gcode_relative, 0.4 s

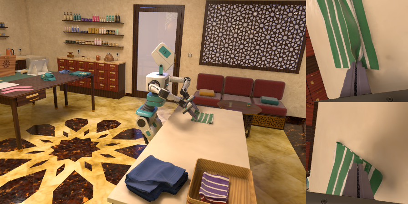R 518 -205 42, 72 14 -68, -67 -13 -73, 2. L 507 59 41, 71 -14 -69, -68 13 -73, 2. Base. Camera 628 -2376 857, -24 92 -30, 96 27 5

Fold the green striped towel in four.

T1 G91 G1 X21.8 Y0.4 Z47.0 A-0.7 B2.2 C0.1 S0.0
T2 G91 G1 X23.7 Y-0.6 Z48.0 A0.1 B1.9 C-0.1 S3.4
